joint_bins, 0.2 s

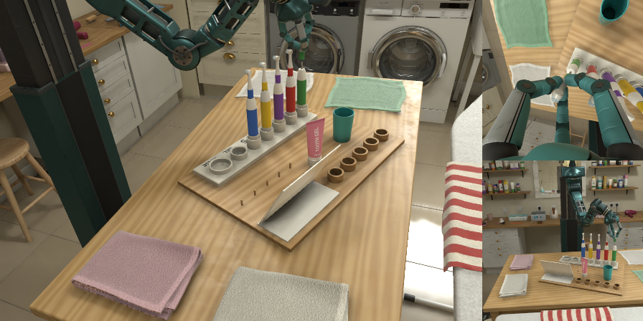R joints -11 42 96 37 -89 151, 604 205 251, 17 26 -95, -53 -79 -31, 5, tips 0 -9 151, 11 6 152, -10 6 152. Torso joints 726. Base. Camera 840 -862 635, -32 75 -58, 94 34 -8

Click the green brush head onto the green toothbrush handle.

128 128 127 129 128 126 0 128 128 128 128 128 128 128 128 128 128 128 128 128
